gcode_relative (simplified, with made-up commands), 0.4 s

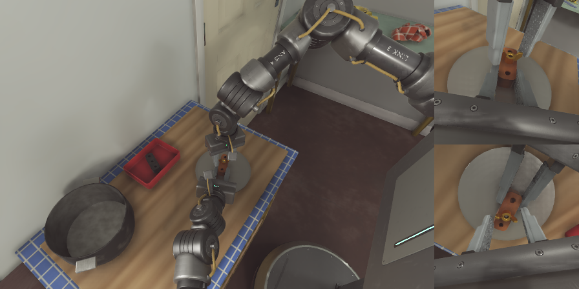R 548 -43 75, 0 0 -100, 56 83 0, 45. L 538 -18 48, 33 -88 -34, -94 -35 0, 26. Base. Camera 339 349 706, 32 -54 -78, -85 -53 2

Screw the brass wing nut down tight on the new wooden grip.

T1 G91 G1 X-0.1 Y-0.3 Z-5.2 A0.0 B-0.1 C14.0 S5.3
T2 G91 G1 X0.0 Y0.0 Z0.0 A0.0 B0.0 C0.0 S0.0
